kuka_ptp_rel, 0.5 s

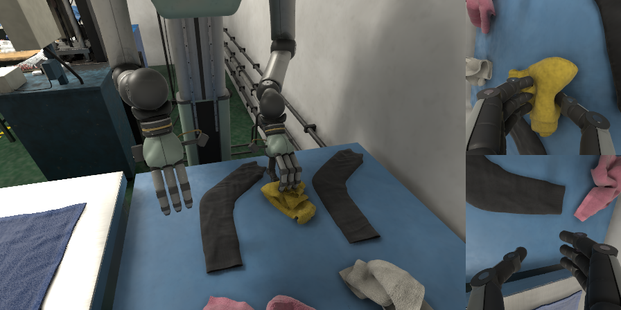R joints 1 2 -14 110 -9 -89 14, 525 -126 981, 37 6 -93, 92 14 37, 50, tips 0 -35 145, 23 32 146, 0 33 147, -23 33 146. L joints -21 17 -27 109 21 -45 27, 445 165 876, 65 -3 -76, -74 -26 -62, 32, tips 0 25 145, 23 -24 146, 0 -24 146, -23 -24 146. Torso joints 934. Base. Camera 898 -68 1378, -77 15 -62, 21 98 -2

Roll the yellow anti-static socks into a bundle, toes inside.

R: GRIP(50.0)
L: PTP_REL {A1 0.53, A2 -0.08, A3 0.35, A4 -0.72, A5 -0.67, A6 0.51, A7 0.44}
L: GRIP(0.0)
L: SET_thumb({thumb_x 0.0, thumb_y -22.4, thumb_z -10.8})
L: SET_index({index_x 0.0, index_y 12.0, index_z -4.1})
L: SET_middle({middle_x 0.0, middle_y 11.8, middle_z -3.8})
L: SET_ring({ring_x 0.0, ring_y 11.6, ring_z -4.0})
